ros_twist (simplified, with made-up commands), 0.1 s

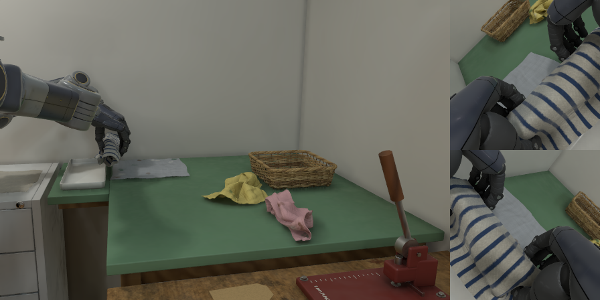R 523 286 91, 8 6 -99, 99 -7 8, 26, tips 15 28 124, 21 72 126, 4 66 124, -12 63 122, -28 65 109. L 579 407 92, 0 -10 -99, -72 69 -7, 35, tips 17 -24 124, 20 -76 125, 4 -71 125, -13 -68 122, -28 -70 109. Base. Camera 2 -941 385, 60 77 -21, 79 -62 2

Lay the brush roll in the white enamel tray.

right_twist: {linear: {x: 0.092, y: -0.027, z: -0.086}, angular: {x: -0.21, y: -0.43, z: -0.01}}
right_gripper: {position: 0.011}
right_thumb: {thumb_x: 0.000, thumb_y: 0.000, thumb_z: 0.000}
right_index: {index_x: 0.000, index_y: 0.000, index_z: 0.000}
right_middle: {middle_x: 0.000, middle_y: 0.000, middle_z: 0.000}
right_ring: {ring_x: 0.000, ring_y: 0.000, ring_z: 0.000}
right_little: {little_x: 0.000, little_y: 0.000, little_z: 0.000}
left_twist: {linear: {x: 0.091, y: -0.027, z: -0.081}, angular: {x: -0.20, y: -0.42, z: 0.03}}
left_gripper: {position: 0.020}
left_thumb: {thumb_x: 0.000, thumb_y: 0.000, thumb_z: 0.000}
left_index: {index_x: 0.000, index_y: 0.000, index_z: 0.000}
left_middle: {middle_x: 0.000, middle_y: 0.000, middle_z: 0.000}
left_ring: {ring_x: 0.000, ring_y: 0.000, ring_z: 0.000}
left_little: {little_x: 0.000, little_y: 0.000, little_z: 0.000}
cmd_vel: {linear: {x: 0.000, y: 0.000}, angular: {z: 0.00}}
